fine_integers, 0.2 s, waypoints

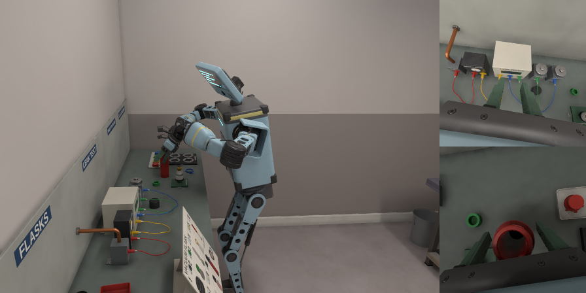R 454 -324 930, 42 2 -91, 8 -100 1, 88. L 472 300 1174, 63 -10 -77, -17 -98 -1, 31. Base. Camera 415 1882 1776, -15 -93 -32, -99 15 2
45443,-32351,92951,-30618,-1319,-6712,8834,47226,30021,117389,28965,-2560,10452,3143,0,0,0

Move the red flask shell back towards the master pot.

45429,-32365,92964,-30640,-1188,-6717,5434,47225,30022,117375,28967,-2558,10448,3143,11,4,2
